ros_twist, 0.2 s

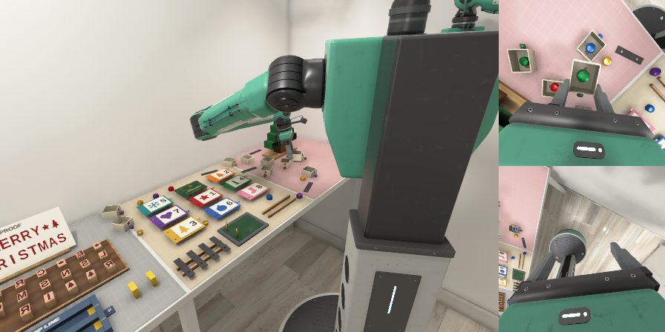R 492 -303 1244, 0 0 -100, 0 -100 0, 110. L 527 264 870, -1 -23 -97, -100 5 0, 47. Base. Camera -631 201 1366, 88 20 -43, 20 -98 -6

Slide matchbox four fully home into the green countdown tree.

right_twist: {linear: {x: 0.000, y: 0.000, z: 0.000}, angular: {x: 0.00, y: 0.00, z: 0.00}}
right_gripper: {position: 0.110}
left_twist: {linear: {x: 0.046, y: -0.004, z: 0.008}, angular: {x: -0.01, y: 0.00, z: 0.73}}
left_gripper: {position: 0.043}
cmd_vel: {linear: {x: 0.000, y: 0.000}, angular: {z: 0.00}}
